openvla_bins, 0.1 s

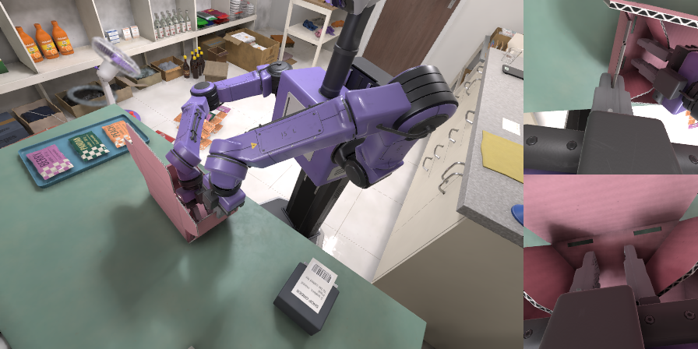R -178 133 767, 16 85 50, -72 44 -53, 31. L -106 93 629, -21 58 79, -67 -67 32, 2. Base. Camera 1502, 14 -65 -74

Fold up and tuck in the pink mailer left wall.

128 128 128 128 128 128 87 134 135 126 133 126 132 0 128 128 128
